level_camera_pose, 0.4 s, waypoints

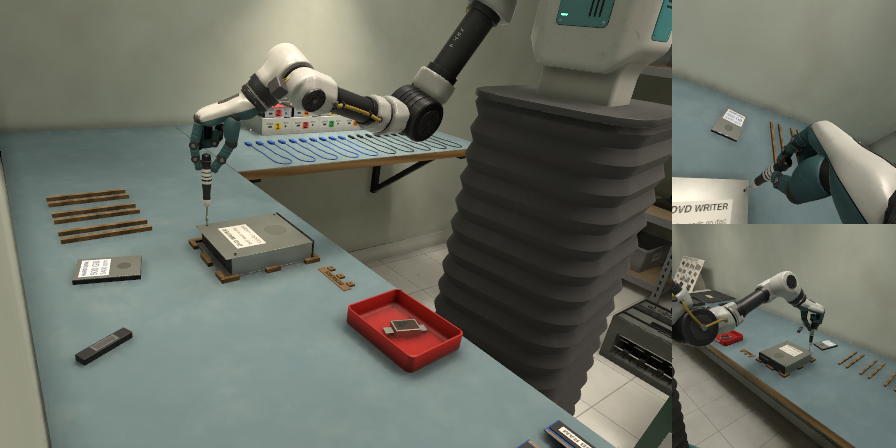R -206 267 843, -16 98 -7, -97 -17 -15, 2, tips 17 38 124, 19 64 126, 6 45 63, -10 43 56, -21 38 54. Base. Camera 1226, 4 40 92, 100 -9 0
R449567461484598493403483485002t500500500i500500500m500500500r500500500l500500500 B500500500

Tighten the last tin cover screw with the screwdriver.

R449569461484599495401484496000t505521491i501476491m500499501l501500500
